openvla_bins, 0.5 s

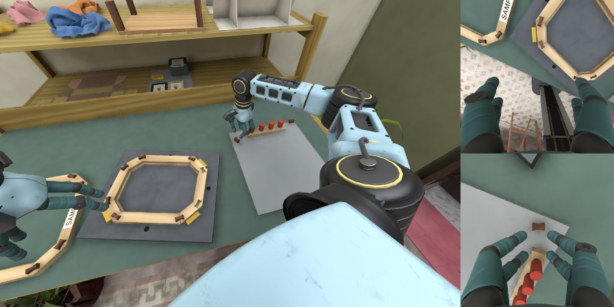R 47 -98 712, 0 62 78, -60 -63 50, 30, tips 19 -23 131, 19 23 131, -19 23 132, -19 -23 131. L -321 128 310, 0 62 79, 78 -49 39, 112, tips 19 66 131, 19 -66 131, -19 -66 131, -19 66 131. Base. Head -39 52. Camera 1427, 0 -62 -79

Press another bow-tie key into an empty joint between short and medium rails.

128 129 129 128 128 128 68 128 128 128 128 128 128 128 128 128 128 128 128 128 128 128 128 128 128 255 128 128 128 128 128 128 128 128 128 128 128 128 128 128 128 128 128
